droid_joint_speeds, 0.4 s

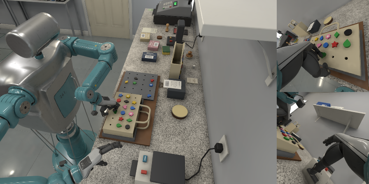R joints 9 95 -24 112 -141 -29 -139, 489 -316 154, 58 52 -63, 45 45 77, 96, tips 15 -12 123, 21 106 124, 4 106 125. L joints 104 -10 -98 93 77 -110 145, 405 -59 86, -2 -3 -100, -71 -70 4, 15, tips 17 -25 107, 17 -67 106, 6 -43 74. Torso joints 298. Base. Camera 654 -612 859, -12 69 -72, 99 17 0

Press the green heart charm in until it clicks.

[-0.02, -0.02, 0.03, -0.02, -0.05, 0.01, 0.05, 0.00, 0.000, 0.000, 0.000, 0.000, 0.000, 0.000, 0.000, 0.000, 0.000, -0.08, -0.02, -0.07, -0.03, -0.07, 0.05, 0.01, 0.84, 0.000, 0.000, 0.000, 0.000, -0.003, 0.004, 0.000, 0.000, 0.000, -0.001, 0.000, 0.000, 0.000]
